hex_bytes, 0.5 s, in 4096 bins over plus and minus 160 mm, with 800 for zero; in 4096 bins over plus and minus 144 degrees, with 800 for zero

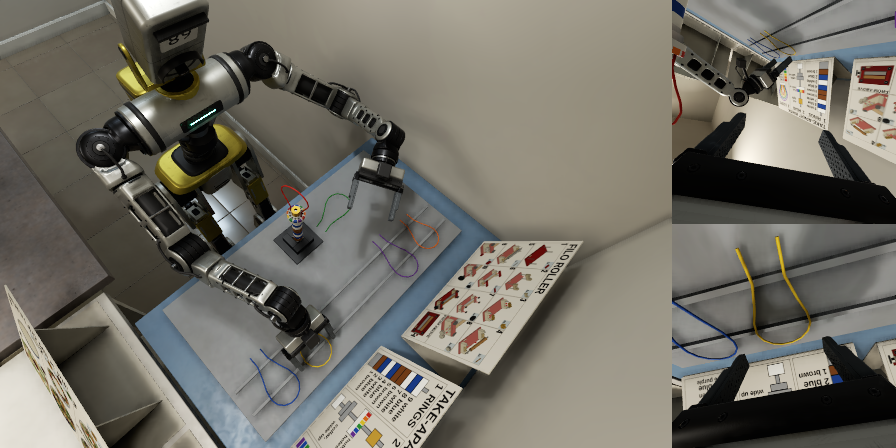R 7 915 91, 35 87 -36, 71 0 70, 98. L 136 743 404, -24 25 -94, 97 14 -21, 98. Base. Camera 984, 6 90 44, 100 -6 0

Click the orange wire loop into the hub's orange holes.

8008008008008008001B29E2E0E8E970D8B37741D0800800800
